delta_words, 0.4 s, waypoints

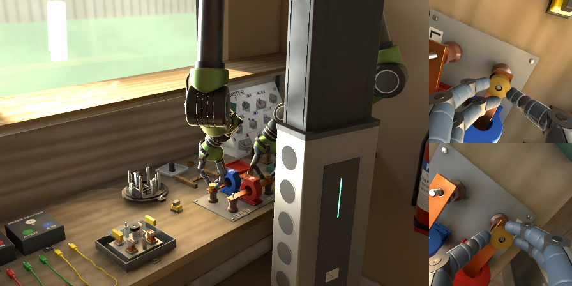R 185 630 1427, 5 100 0, 100 -5 -5, 23, tips 0 -21 144, 12 14 145, -12 25 147. L -11 630 1371, 5 100 -2, -88 5 47, 12, tips 0 16 143, 12 -21 147, -12 -6 144. Base. Camera 702, 0 33 94, 100 1 0

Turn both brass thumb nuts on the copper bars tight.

R up 1 near 6 ccw 37 open 14t500493501i500512501m500502500 L left 2 near 4 tipaway 0 close 12t500477489i500532485m500507497 B500500500
